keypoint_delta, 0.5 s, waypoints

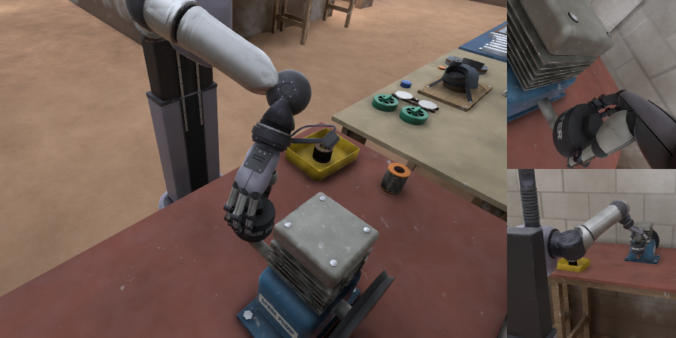R 24 389 332, 0 100 0, -54 0 -84, 74, tips 5 -4 104, 22 81 107, 7 85 105, -10 83 102. Camera 532, 3 66 75, 100 -5 0

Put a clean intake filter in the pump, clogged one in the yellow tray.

R444413528544491496561497472t506494499i497507498m498505500r500507500
